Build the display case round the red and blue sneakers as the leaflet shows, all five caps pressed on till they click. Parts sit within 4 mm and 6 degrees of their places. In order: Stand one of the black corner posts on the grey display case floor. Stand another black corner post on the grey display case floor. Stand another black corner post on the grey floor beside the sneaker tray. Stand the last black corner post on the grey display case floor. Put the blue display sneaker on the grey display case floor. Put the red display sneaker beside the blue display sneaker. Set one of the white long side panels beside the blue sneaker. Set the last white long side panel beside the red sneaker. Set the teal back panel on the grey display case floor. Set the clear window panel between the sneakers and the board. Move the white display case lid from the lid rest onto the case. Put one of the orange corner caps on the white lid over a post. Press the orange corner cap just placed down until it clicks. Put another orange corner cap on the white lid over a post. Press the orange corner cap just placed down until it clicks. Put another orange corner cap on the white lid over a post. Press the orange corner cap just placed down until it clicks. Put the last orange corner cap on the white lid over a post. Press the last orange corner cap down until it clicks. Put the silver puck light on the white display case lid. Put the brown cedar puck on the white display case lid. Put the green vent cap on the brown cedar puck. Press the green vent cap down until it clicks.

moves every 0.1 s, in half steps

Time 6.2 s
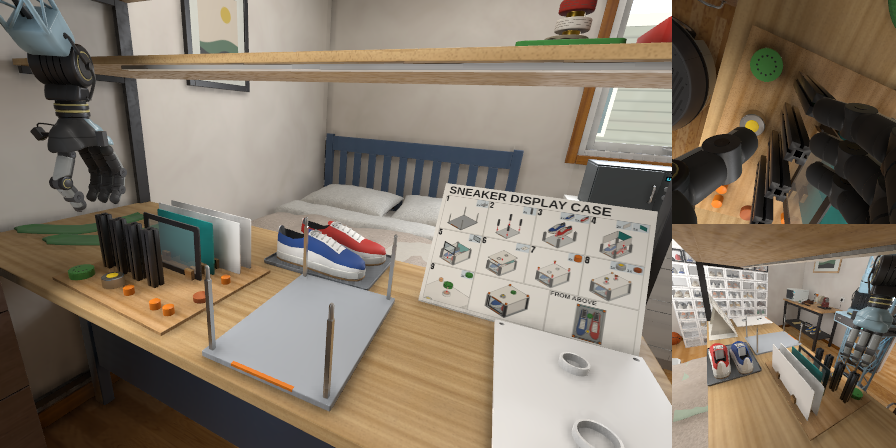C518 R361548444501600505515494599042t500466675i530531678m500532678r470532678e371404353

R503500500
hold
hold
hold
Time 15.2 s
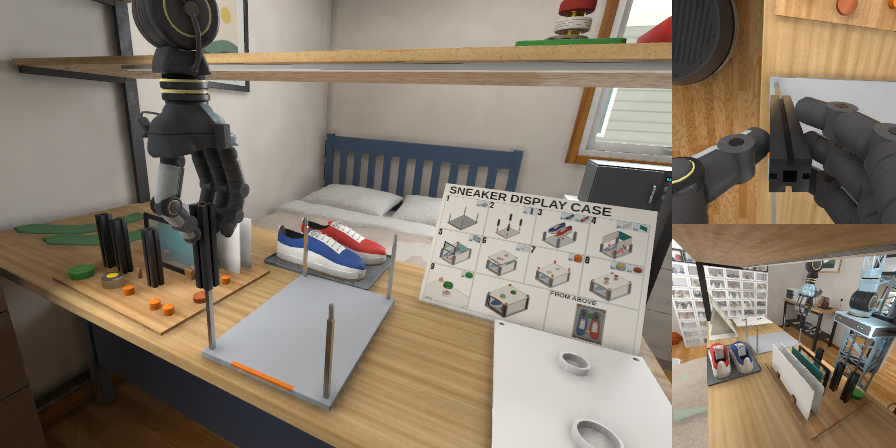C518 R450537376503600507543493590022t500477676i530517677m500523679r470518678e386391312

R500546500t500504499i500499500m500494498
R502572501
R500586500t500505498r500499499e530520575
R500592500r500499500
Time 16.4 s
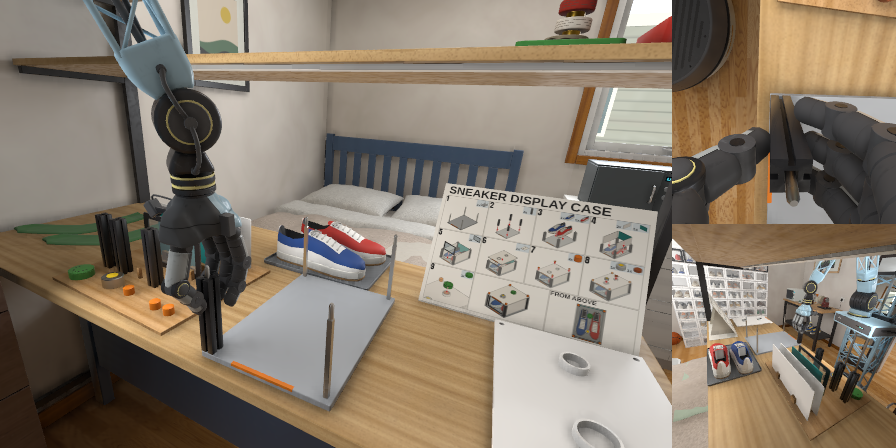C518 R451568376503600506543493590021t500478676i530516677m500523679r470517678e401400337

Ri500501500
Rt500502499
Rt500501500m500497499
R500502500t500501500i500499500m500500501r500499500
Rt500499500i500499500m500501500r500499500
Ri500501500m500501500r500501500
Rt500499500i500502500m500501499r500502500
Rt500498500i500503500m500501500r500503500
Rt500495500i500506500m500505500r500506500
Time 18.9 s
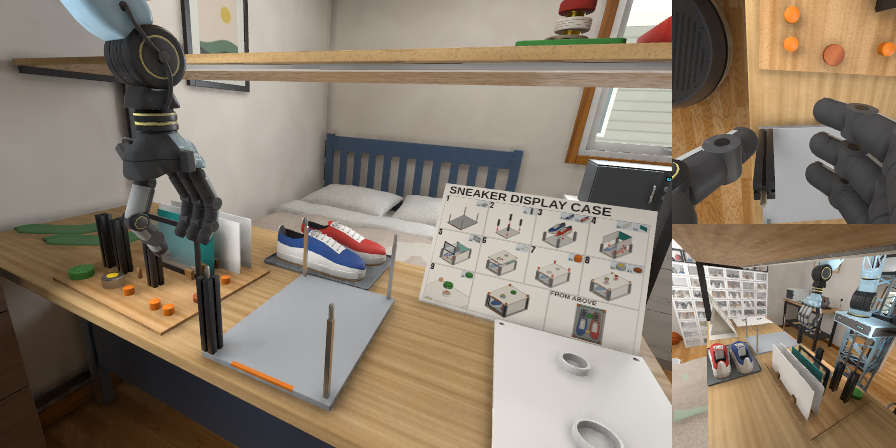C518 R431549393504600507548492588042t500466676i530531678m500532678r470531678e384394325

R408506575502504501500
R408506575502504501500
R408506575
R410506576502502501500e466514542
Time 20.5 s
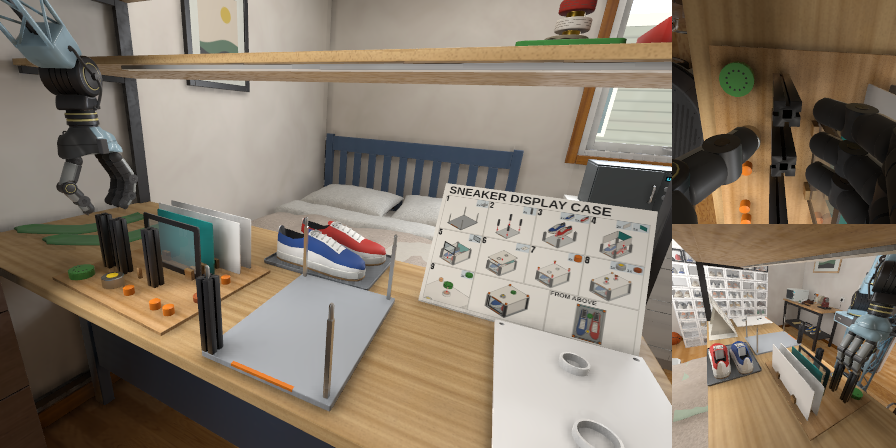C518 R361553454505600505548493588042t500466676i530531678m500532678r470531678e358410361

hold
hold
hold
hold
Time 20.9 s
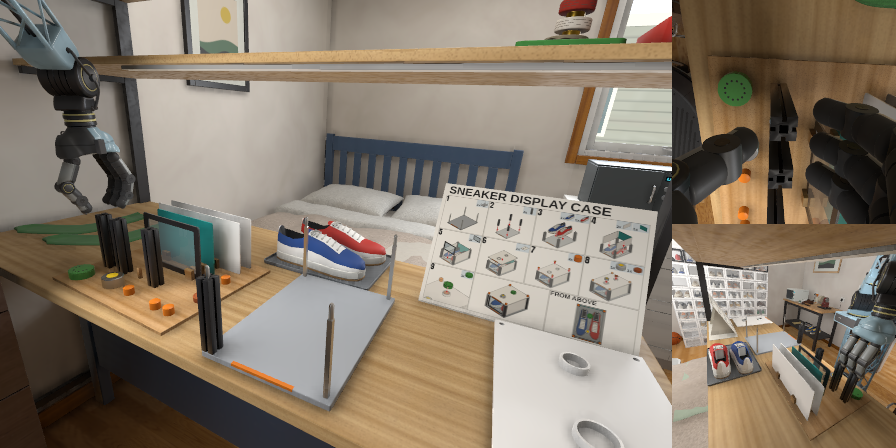C518 R360553455504600506548493587042t500466676i530531678m500532678r470531678e357410362

R502518501
R502538501502500501500
R501554498
R501556498e491522530
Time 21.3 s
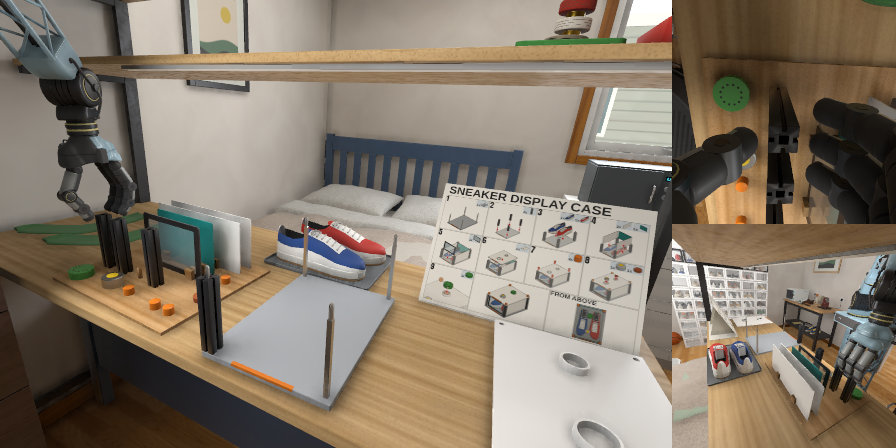C518 R360558455504600506548493587042t500466676i530531678m500532678r470531678e357413365

R500550497e490520527
R498542499e493518524
R500530500e497514518
R501522498e499510512
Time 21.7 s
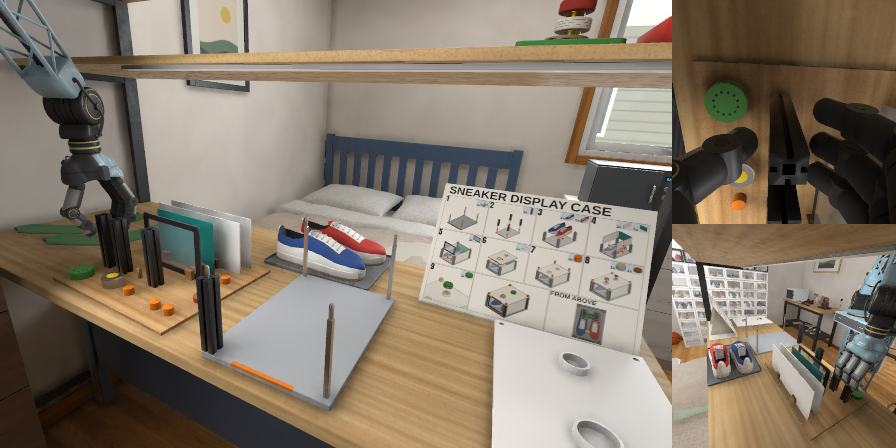C518 R360568455504600506548493587042t500466676i530531678m500532678r470531678e356416370

Re500506507
R500504500
hold
hold
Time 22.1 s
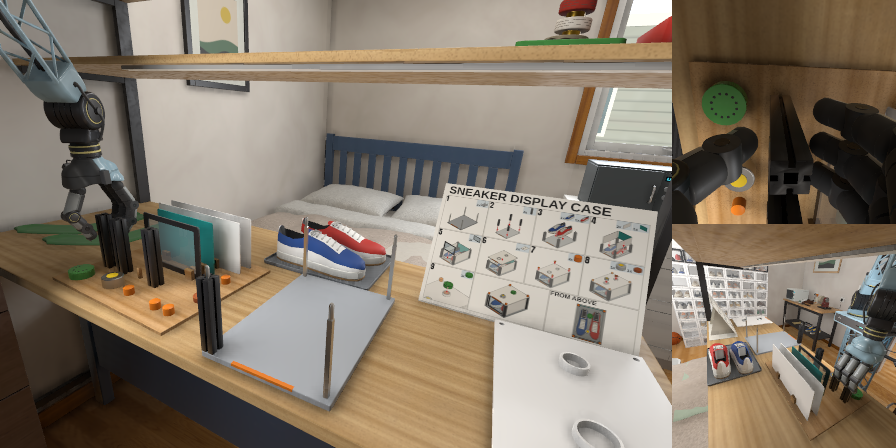C518 R360570455504600507548492587042t500466676i530531678m500532678r470531678e356417371

Rt500503500i500498500m500496500r500497500
Rt500507500i500494500m500493500r500494500
Rt500510500i500491500m500490500r500491500
Rt500510500i500489500m500495500r500490500
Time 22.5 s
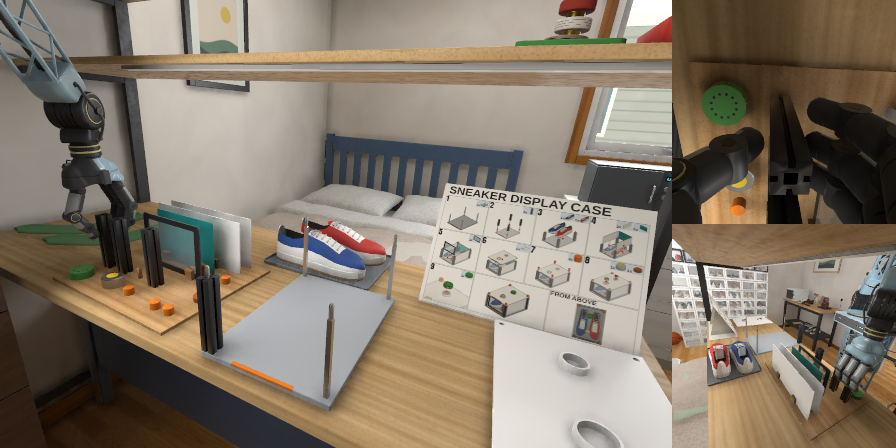C518 R360570455504600507548492587028t500473676i530525678m500524678r470525678e356417371

Rt500505500i500496500m500495500r500496500
Rt500504500i500496500m500496500r500496500
Rt500504499i500499500m500497499r500499500
Rt500514495i500494498m500492497r500494498
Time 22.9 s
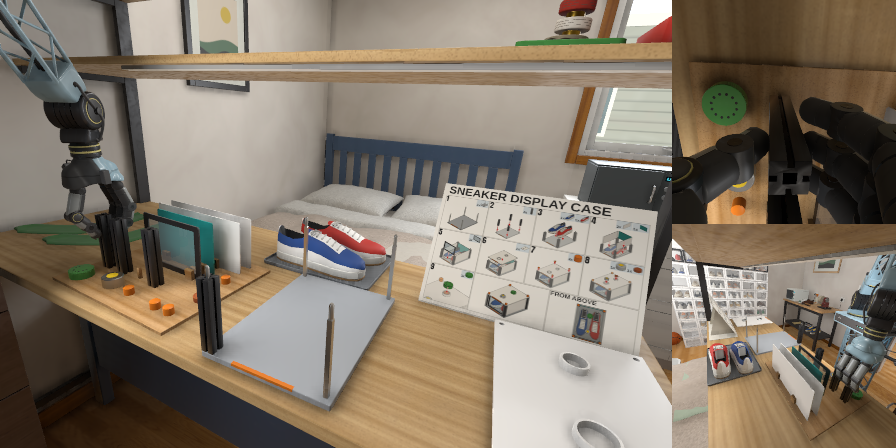C518 R360570455504600507548492587023t500476676i530521678m500523678r470520678e356417371

Rt500522490i500490496m500488495r500490496
Rt500519492i500492497m500488496r500492497
R501486498t500515495i500495499m500485496r500494499
R501464498t500510496i500499500m500482495r500499500
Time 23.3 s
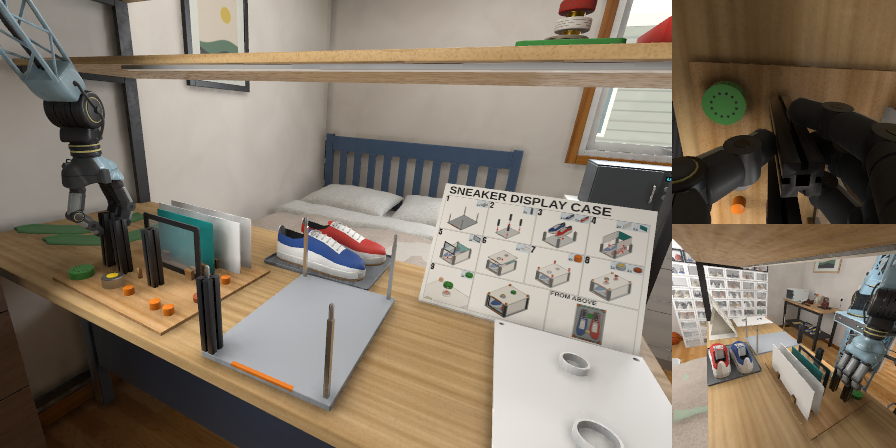C518 R360569455504600507548492587020t500483674i530512675m500527679r470511675e356417370

R497440490499496502500t500508497i500500501m500485496r500500501
R490428476499490502500t500505498i500502501m500486497r500502501
R495428452499480502500t500503499i500503501m500488497r500503501
R510432426499472502500t500501499i500504501m500489497r500504501
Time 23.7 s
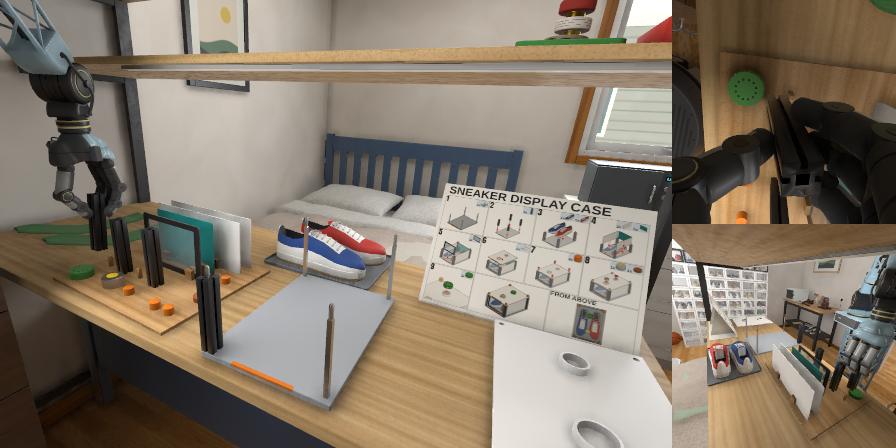C518 R359555448502600507539493592021t500481675i530514676m500526679r470513676e358409360

R538442414498470499500t500501500i500504502
R565452418498472499500t500501500m500491498
R582464428498478499500t500504499i500501501m500490497
R596470436498482499500
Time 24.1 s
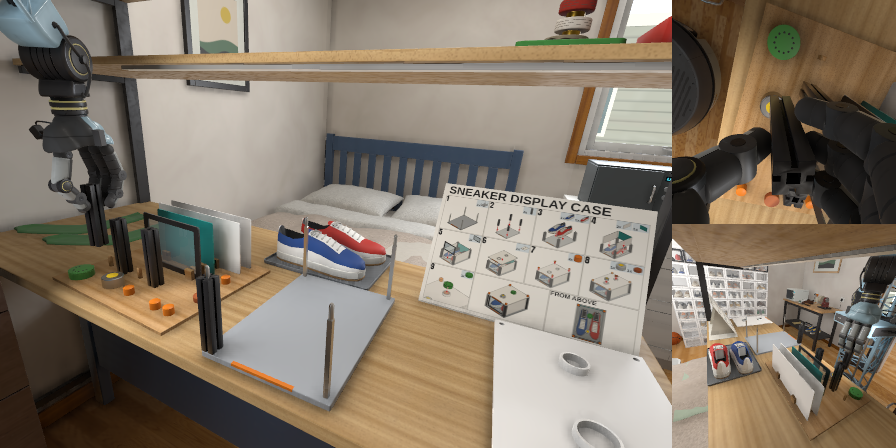C518 R369546434502600507523492597021t500479676i530517677m500524679r470515676e367400343

R603474440498486499500
R605476444498490499500m500492498r500501501
R604478449500492497500t500504499
R606478450500492497500
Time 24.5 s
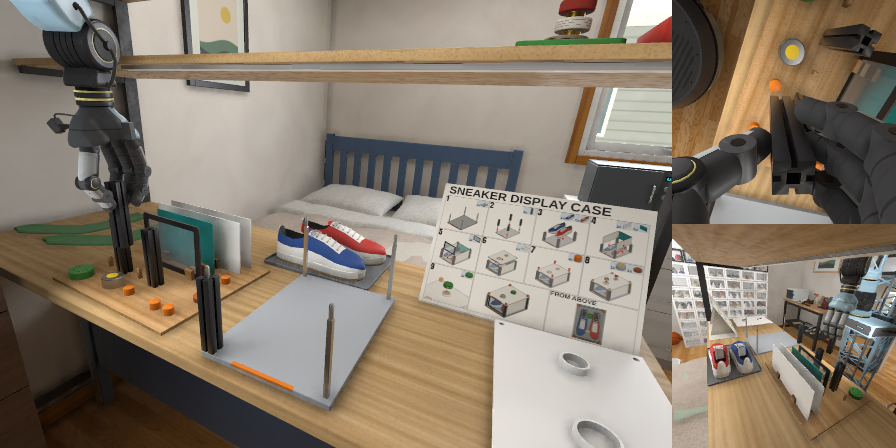C518 R393541421502600508514492599021t500479676i530517677m500524679r470517677e375395332

R606478450500494497500i500501500m500493498
R608480451500496497500t500503499
R606480450500496497500r500501500
R606482450
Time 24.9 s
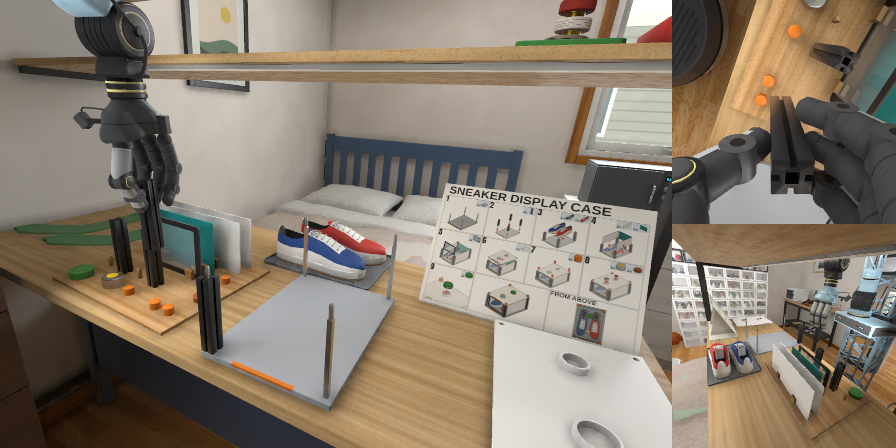C518 R412537412503600508511492599021t500478676i530518677m500523679r470517677e380393324

R606480450t500503499
R605482449m500493498
R604482449
R604482446501502498500t500504499m500492498r500499500
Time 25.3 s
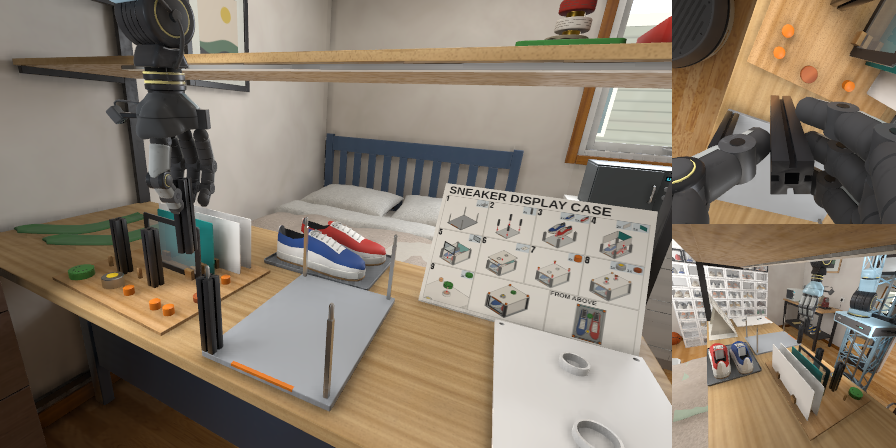C518 R435533399503600508511492599022t500478676i530518677m500523679r470517677e383392319

R604482446501504498500
R602482442500506497500
R600482441498508499500m500493498
R600484438498510499500t500504499m500494498e513502502
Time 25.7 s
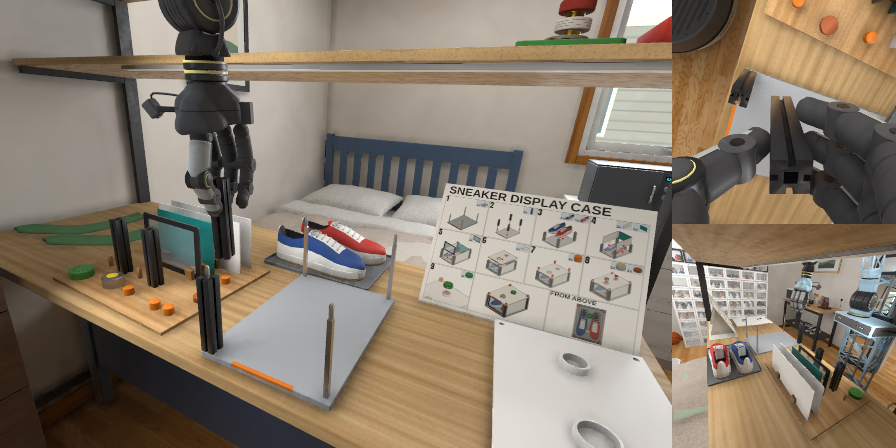C518 R453530389503600508514492599021t500478676i530518677m500523679r470517677e387392316

R598482437498512499500t500503499r500501500
R597482436498512499500
R596484433497514500500
R596484430499516502500i500501500
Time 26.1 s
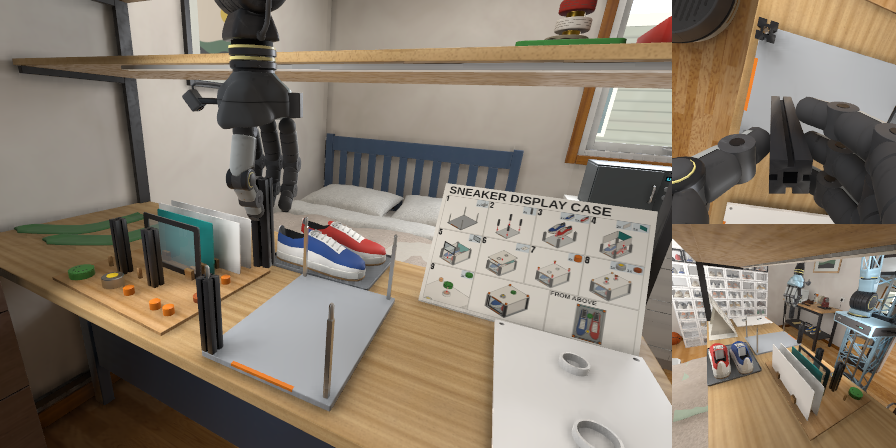C518 R476526373503600507524493597022t500478676i530518677m500523679r470517677e391393317

R594486429500518500500
R591486427500520500500
R587492425497520500500t500504499m500493498
R581498430497520500500i500499500r500499500
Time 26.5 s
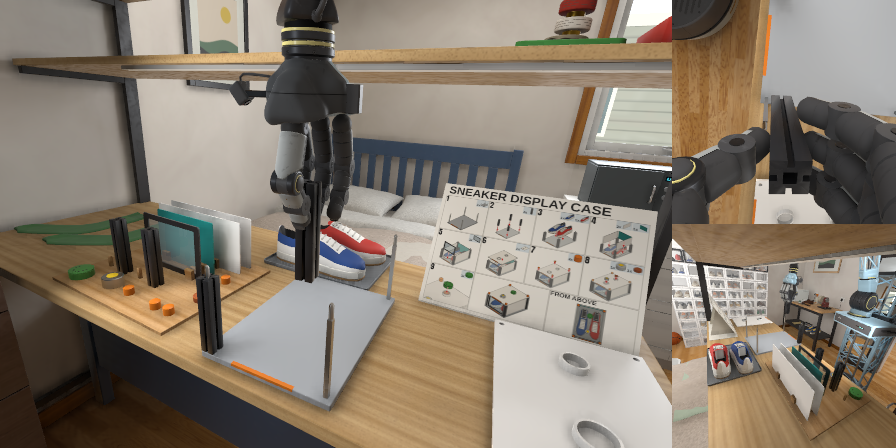C518 R492524360503600506536493593022t500478676i530519677m500523679r470517677e398394319

R564506444499516502500
R540514464500510500500
R517518483m500494498
hold
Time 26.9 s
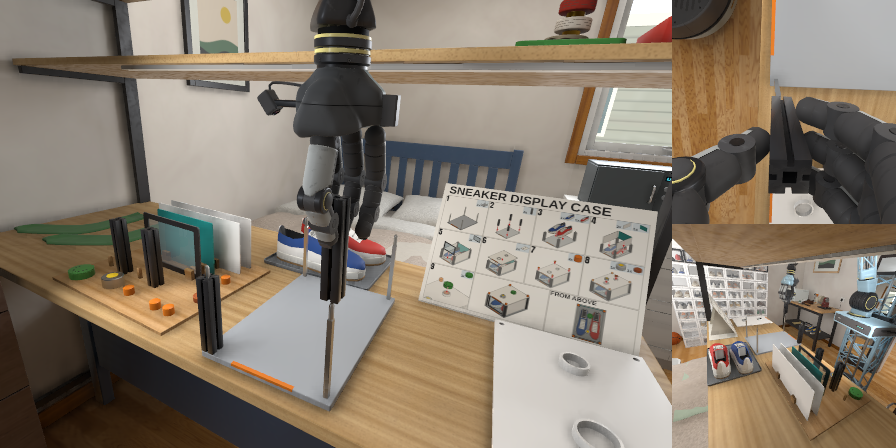C518 R501526351502600506543494590022t500478676i530518677m500523679r470517677e404396322

Ri500501500r500501500
Rt500503499
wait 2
Rt500504499
R500500500i500499500
R500502500t500505498r500499500
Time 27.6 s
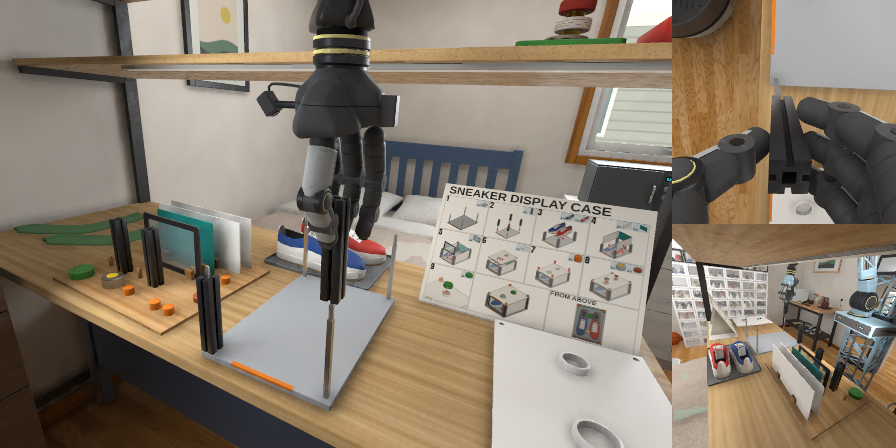C518 R501527351503600506543494590022t500478676i530518677m500523679r470518677e404396322

R502502501499500502500
R502502501
R503502500499500502500t500504499
R501502498
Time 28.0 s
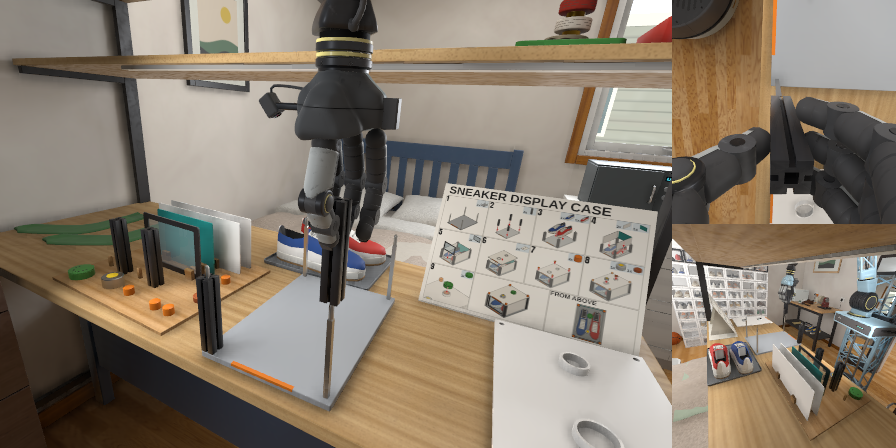C518 R501527351502600505543495590021t500478676i530518677m500523679r470517677e405397323

R501504498499500502500
R500506500
R502510501
R500512500t500503499r500501500
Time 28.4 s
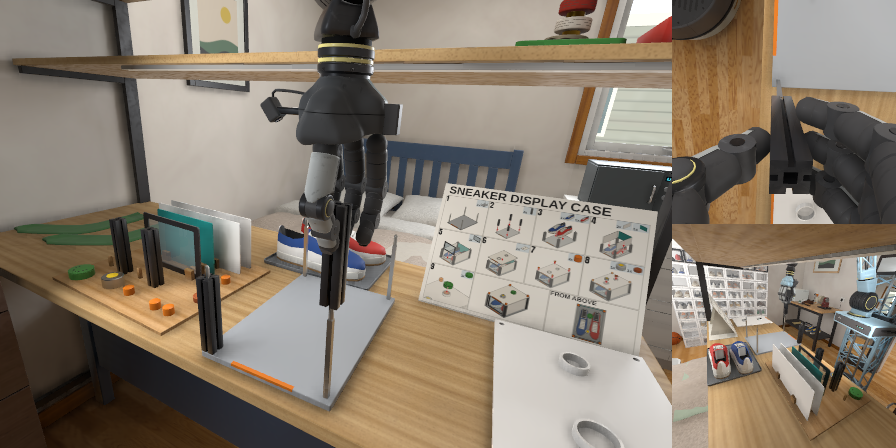C518 R501529351501600504543495590022t500478676i530518677m500523679r470517677e406397324

R500520500i500501500
R500528500
R500532500
R500526500t500504499m500493498
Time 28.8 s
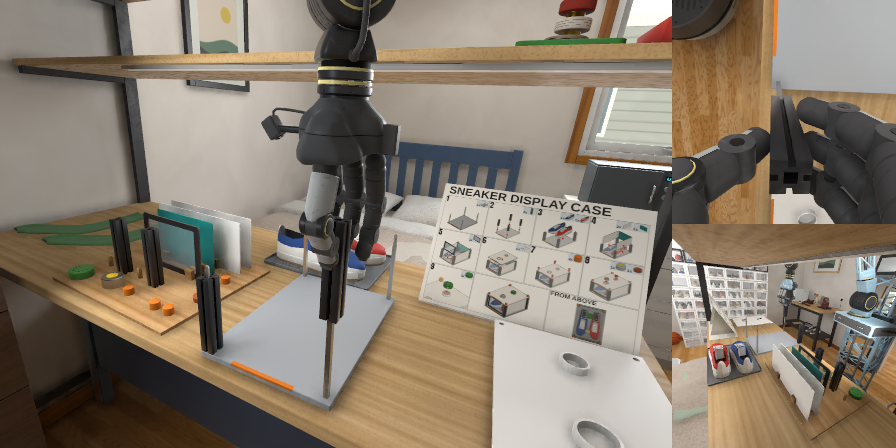C518 R501535351501600504543496590022t500478676i530518677m500523679r470517677e408398326

R498520499i500499500r500499500e505506513
R498516499
R499514502
hold
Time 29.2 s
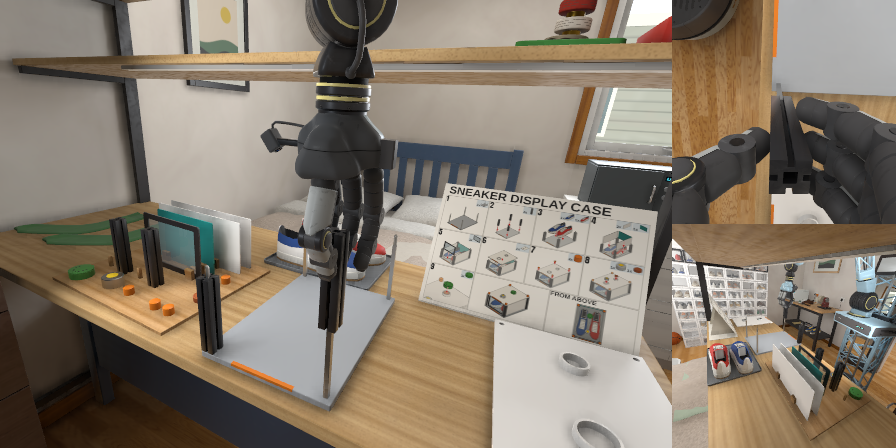C518 R501538351501600504543495590022t500478676i530518677m500523679r470517677e410399328

hold
Ri500501500m500494498r500501500
Rt500503499
R501502498
R500522500
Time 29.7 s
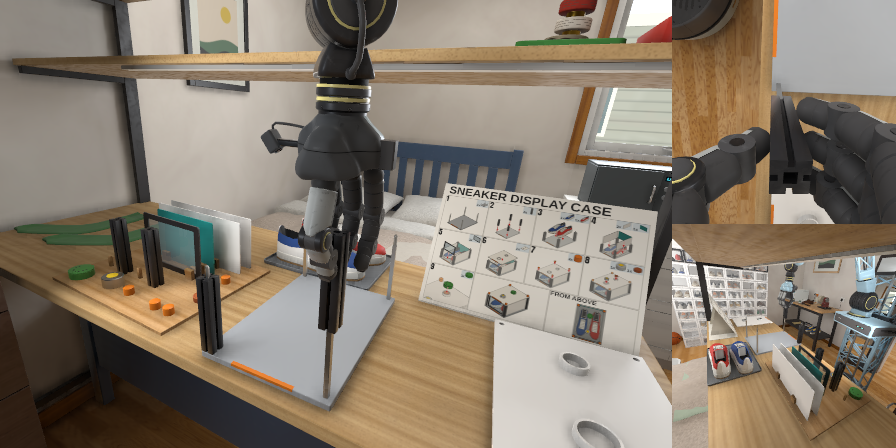C518 R501538351501600504543495590022t500478676i530518677m500523679r470517677e410400328

R500546500t500504499
R500572500i500499500m500493498
R500586500r500499500
R498594499501502498500
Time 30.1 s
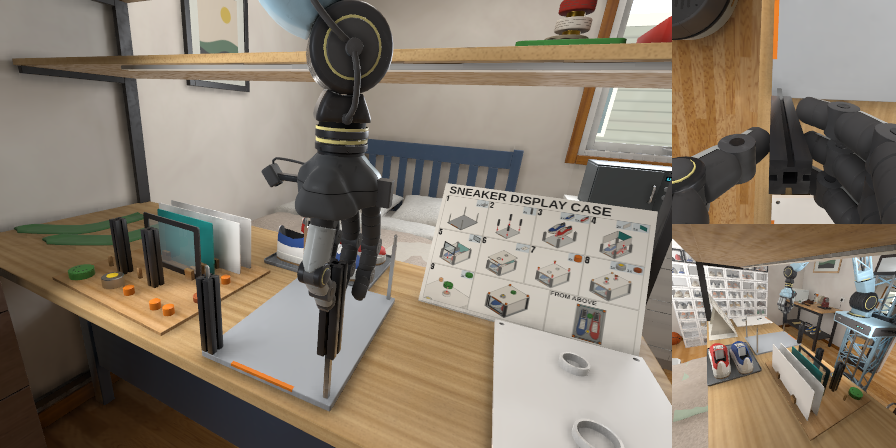C518 R501548351501600504543496590022t500478676i530518677m500523679r470518677e417404333

R500590500
R498572499m500494498
R500552500i500501500r500501500
R500532500m500495498
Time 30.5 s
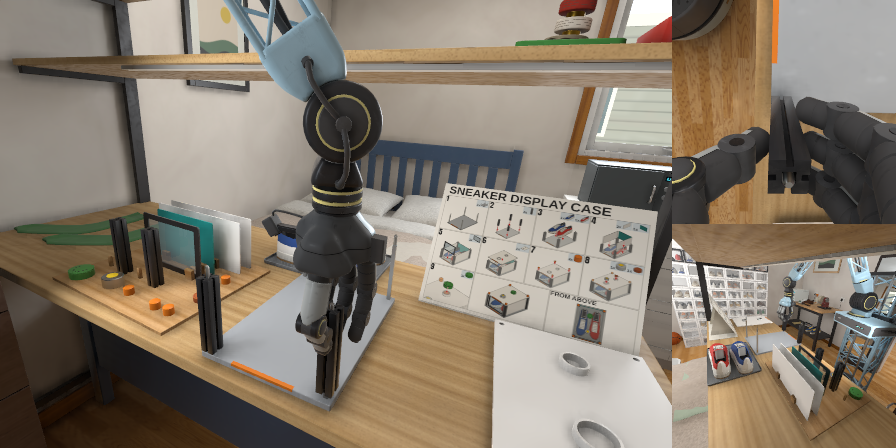C518 R501566351501600505544495590021t500477676i530518677m500522679r470517677e425409337

R500522500t500503498
R500512500t500503499
Rt500504499
Rt500506499i500499500m500493499r500499500
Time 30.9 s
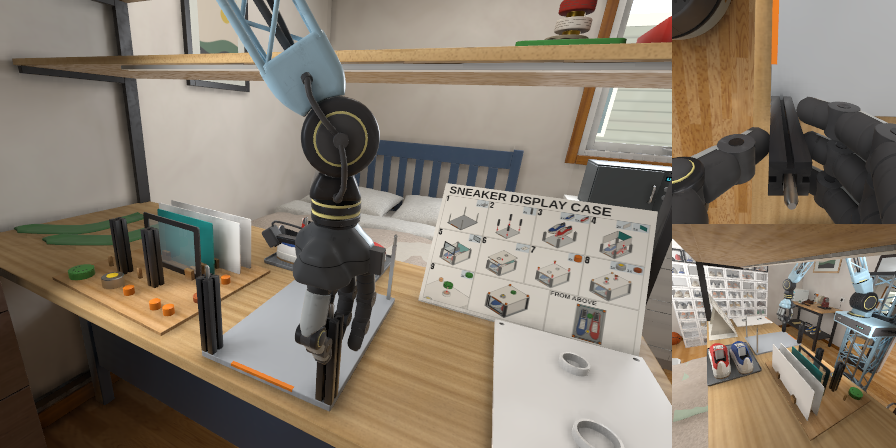C518 R501569351502600505543495590021t500478676i530518677m500522678r470518677e427410338

Rt500509497i500497499m500492498r500497499
hold
Rt500504499i500499500m500496499r500499500
Rt500499501i500502501m500499500r500502501
Rt500499500i500503501m500501500r500503501
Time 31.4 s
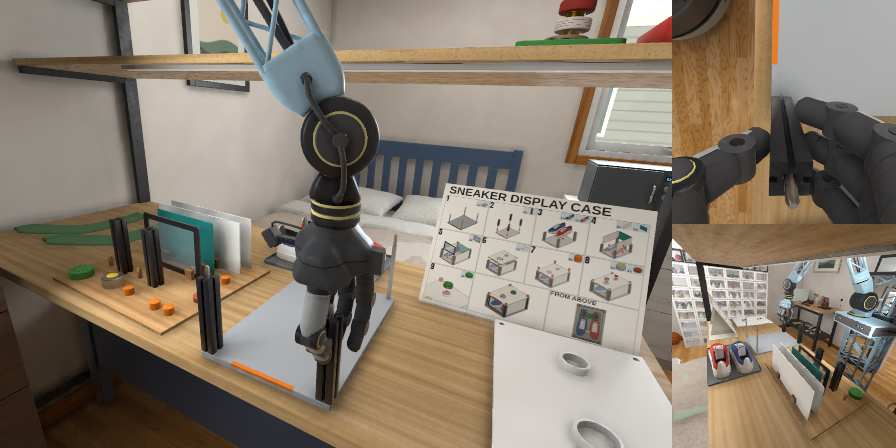C518 R501569351502600505543495590022t500478676i530517677m500523678r470516677e427410338

Rt500498500i500503500r500503500
Ri500503500m500501500r500503500
Rt500498500m500501500
Rt500494499i500505500m500505499r500506500
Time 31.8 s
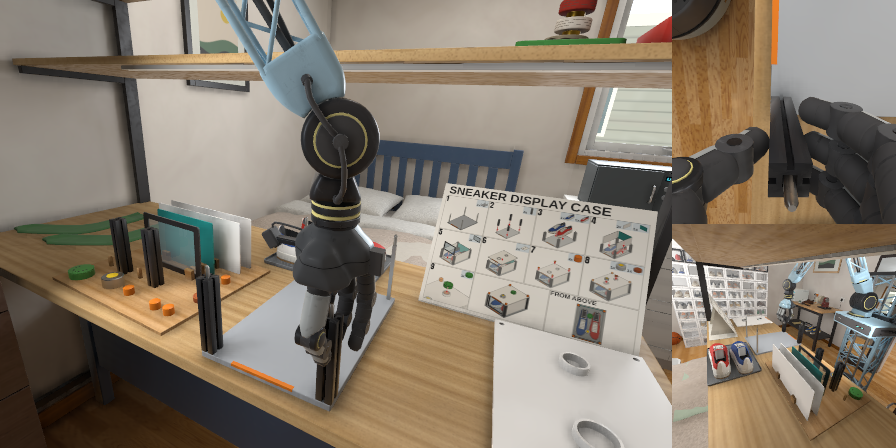C518 R501569351502600505544495590026t500475676i530520677m500524678r470519677e427410338

Rt500491499i500509500m500508499r500510500
Rt500491500i500510501m500508500r500511501
Rt500494500m500505500
Rm500501500
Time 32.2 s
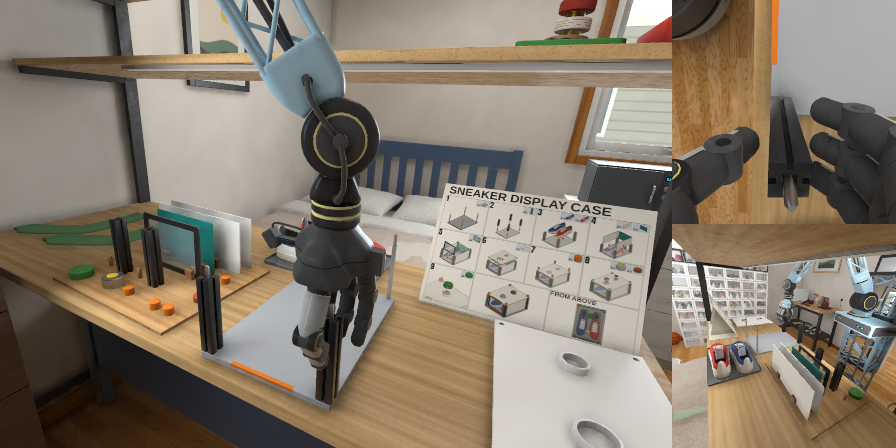C518 R501569351502600505544495590042t500467676i530530678m500532678r470530678e427410338

Ri500502500r500502500
R500488500
R500470500e478488497
R500446500e465478490
R500430500e457472482
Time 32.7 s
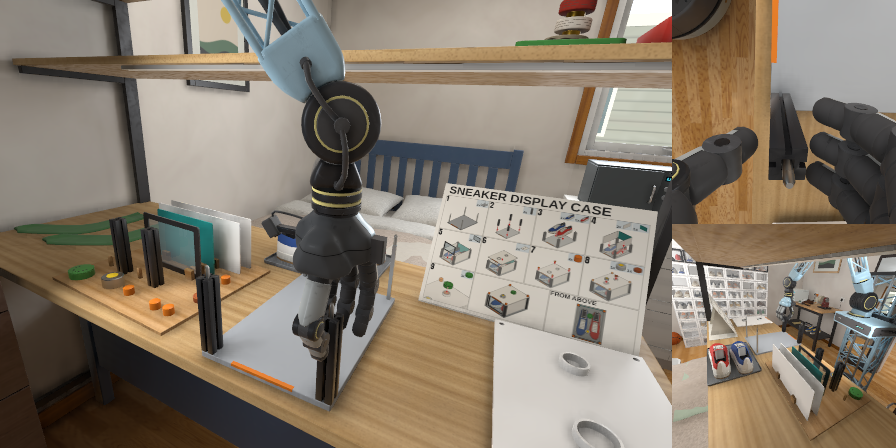C518 R501564351502600505544495590042t500466676i530531678m500532678r470531678e424408337

R500424500e456472476
R500426500
R502436501
R502452501
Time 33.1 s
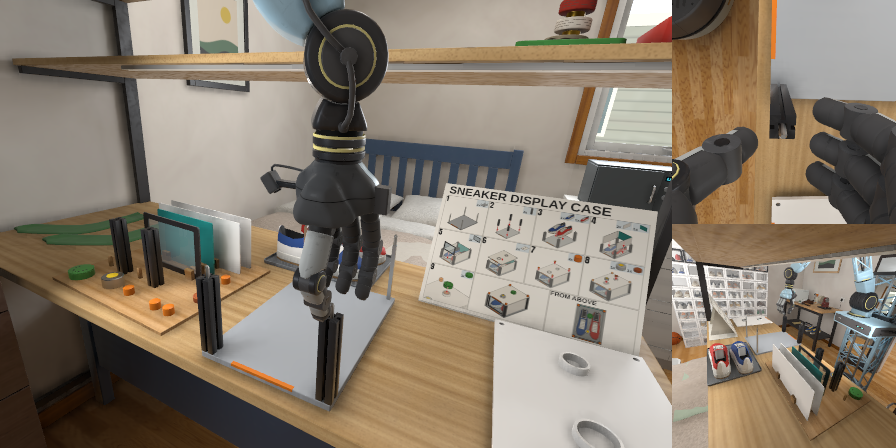C518 R501550351502600505544494590042t500466676i530531678m500532678r470531678e415403332

R500472500
hold
hold
hold
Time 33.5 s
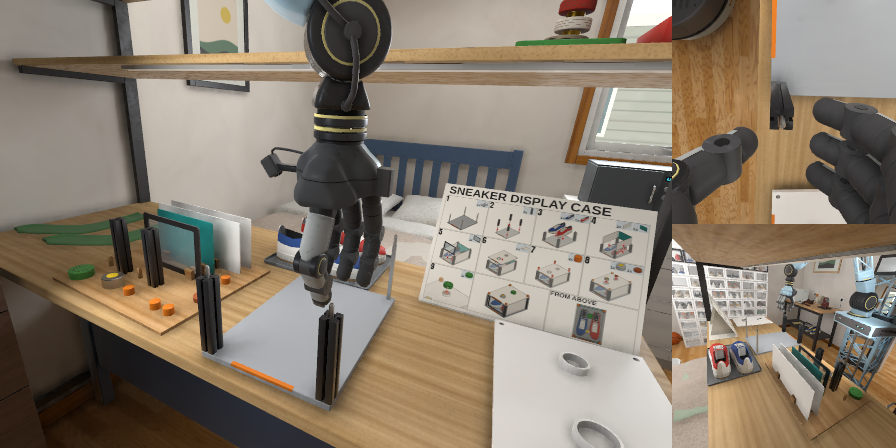C518 R501545351502600505544495590042t500466676i530531678m500532678r470531678e413402331

hold
Ri500501500r500501500
Rt500492503i500513503m500508503r500513503
Rt500472506i500540504m500527505r500540504
Rt500453503i500571492m500541503r500574490
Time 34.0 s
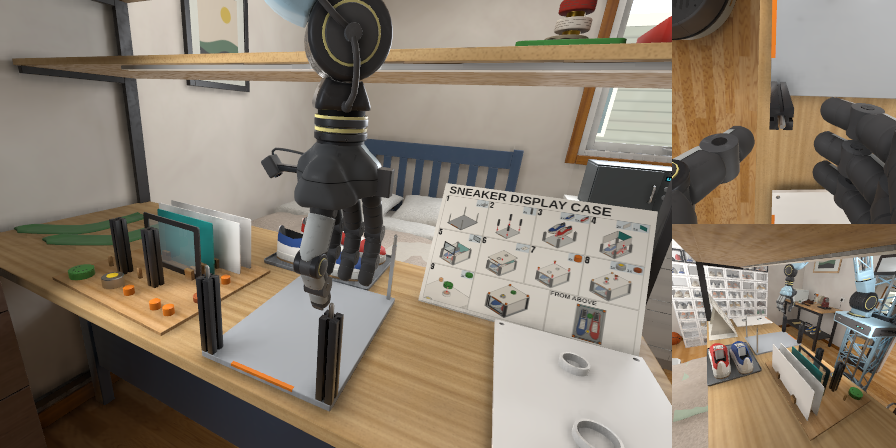C518 R501545352502600505544495590058t500459679i530545682m500541681r470545682e413402331

Rt500449498i500575479m500549498r500569483
Rt500464495i500555476m500536495r500553476
Ri500524486r500524486
Rt500492497i500511491r500514490
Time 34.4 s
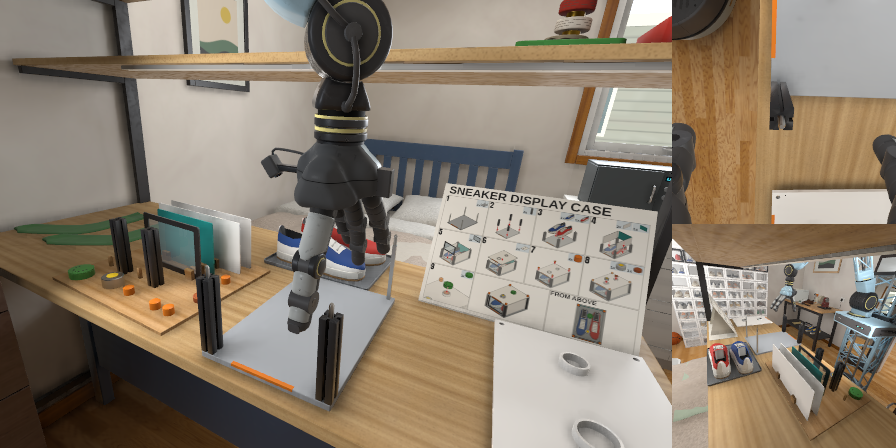C518 R501545352502600505544495590152t500412678i530620661m500589679r470618662e413402331

Rm500502499r500507495
Ri500504496
hold
R500498500
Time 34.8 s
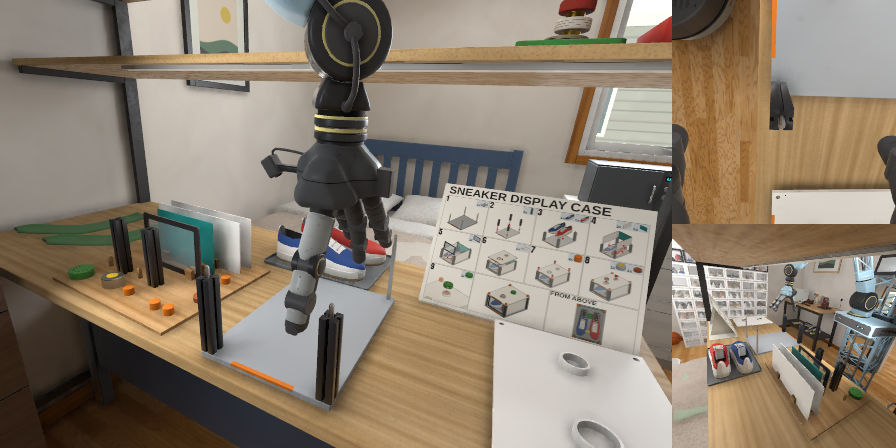C518 R501545352502600505544495590152t500408676i530624657m500591678r470624658e413402331

Re494508498
Re491512496
Re489516492
Re490516490
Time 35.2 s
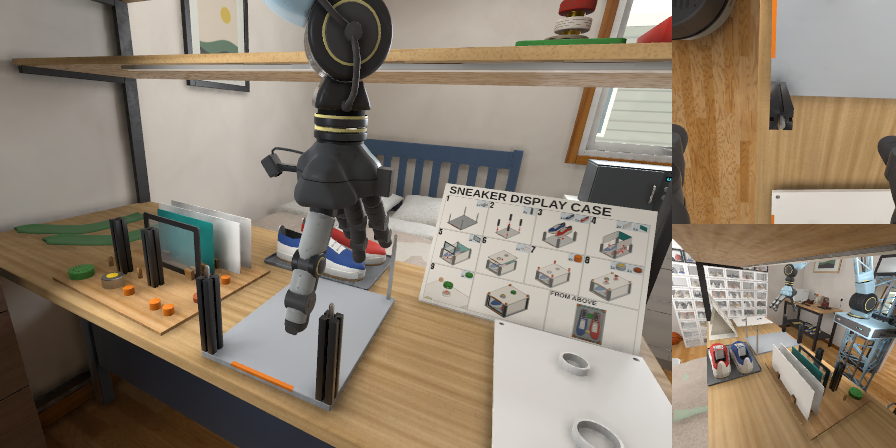C518 R501545352502600505544495590152t500407676i530624657m500591678r470623658e412403330

Re488520489
Re486522488
Re485524487
Re483528486
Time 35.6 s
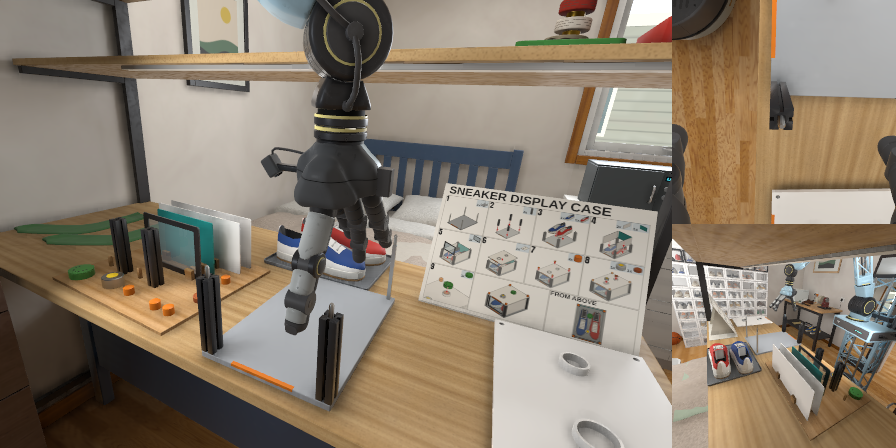C518 R501545351502600505544495590152t500407676i530624657m500591678r470623658e409408327

Re483530483
Re483532483
R500498500e483534483
Re483536483
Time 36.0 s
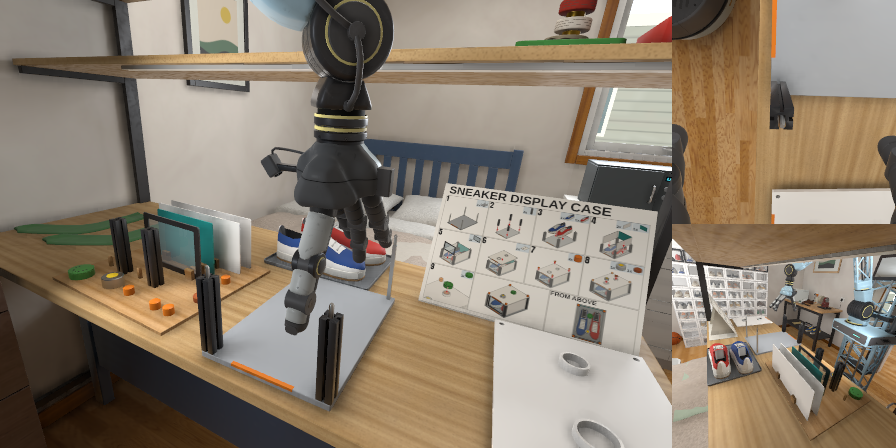C518 R501545351502600505544495590152t500407676i530624657m500591678r470623658e405414324

Re483536483
Re484536484
Re484536484
Re486538485
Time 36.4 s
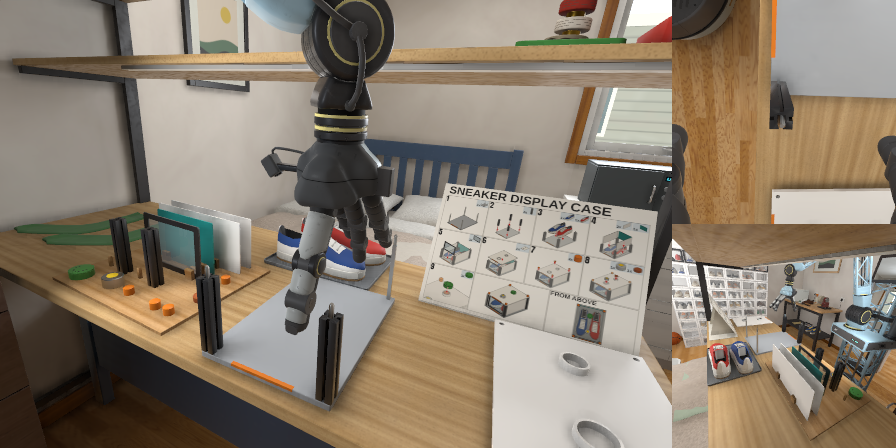C518 R501545351502600505544495590152t500407676i530624657m500591678r470623658e402421320

Re486538485
Re488538486
Re489538485
Re489538485
